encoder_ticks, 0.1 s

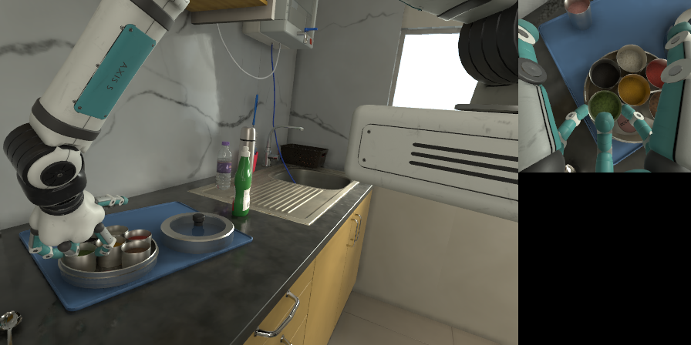R joints -46 65 81 118 -39 89, 607 360 912, 53 -26 -81, -85 -23 -48, 100, tips 0 -118 127, 112 -36 130, 21 28 148, 12 -17 93, -32 -11 147. Torso joints 854. Base. Camera 7 502 1204, 68 -70 -22, -70 -71 9
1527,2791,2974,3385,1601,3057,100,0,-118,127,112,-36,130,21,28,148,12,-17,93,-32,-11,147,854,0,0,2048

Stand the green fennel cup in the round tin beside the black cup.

1527,2791,2974,3386,1601,3057,104,0,-118,128,112,-36,129,25,33,148,12,-17,94,-37,-13,146,854,0,0,2048
